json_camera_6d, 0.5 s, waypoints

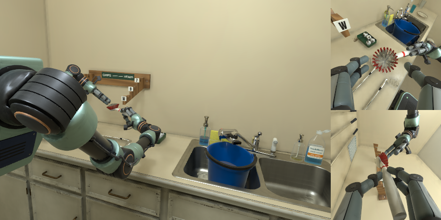R -223 14 1061, -69 -43 58, 8 -84 -53, 6, tips 0 -14 145, 12 10 146, -12 8 146. L -330 -50 1116, 73 64 26, 32 3 -95, 79, tips 0 50 145, 12 -46 147, -12 -46 147. Base. Camera 510, 6 -98 -21
{"right": {"position": [-0.223, 0.014, 1.061], "rotation": [-0.716, 0.322, -0.619, 0.082, -0.842, -0.534], "gripper": 0.006, "thumb": [0.000, -0.014, 0.145], "index": [0.012, 0.010, 0.146], "middle": [-0.012, 0.008, 0.146]}, "left": {"position": [-0.330, -0.050, 1.116], "rotation": [0.611, -0.771, 0.178, 0.317, 0.033, -0.948], "gripper": 0.079, "thumb": [0.000, 0.050, 0.145], "index": [0.012, -0.046, 0.147], "middle": [-0.012, -0.046, 0.147]}, "base": [0.000, 0.000, 0.000]}

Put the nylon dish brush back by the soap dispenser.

{"right": {"position": [-0.222, 0.014, 1.060], "rotation": [-0.716, 0.322, -0.619, 0.083, -0.841, -0.534], "gripper": 0.000, "thumb": [0.000, 0.009, 0.132], "index": [0.012, -0.010, 0.136], "middle": [-0.012, -0.009, 0.137]}, "left": {"position": [-0.300, -0.024, 1.127], "rotation": [0.612, -0.766, 0.196, 0.327, 0.019, -0.945], "gripper": 0.065, "thumb": [0.000, 0.043, 0.145], "index": [0.012, -0.037, 0.147], "middle": [-0.012, -0.037, 0.147]}, "base": [0.000, 0.000, 0.000]}
